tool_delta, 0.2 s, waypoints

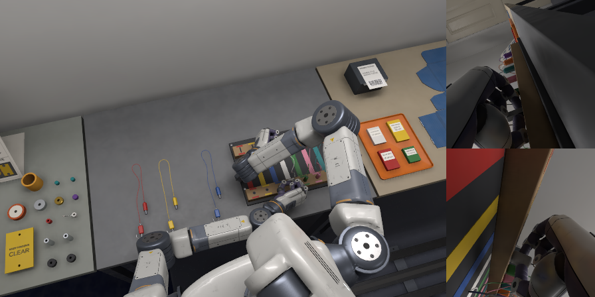R 215 1088 583, 89 39 26, -29 2 96, 2, tips 15 35 105, 18 59 108, 7 45 63, -10 44 55, -22 42 51. L 244 1095 432, 11 34 94, -99 7 9, 0, tips 14 -36 105, 18 -58 109, 7 -45 63, -11 -43 55, -22 -42 51. Base. Camera 1936, 0 89 45, 100 0 0

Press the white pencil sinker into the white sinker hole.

R504499504501500498499t500498500i500501500m500500500r500500500l500500500 L503501505499501500499t500502500i500499500m500500500r500500500l500500500 B500500500
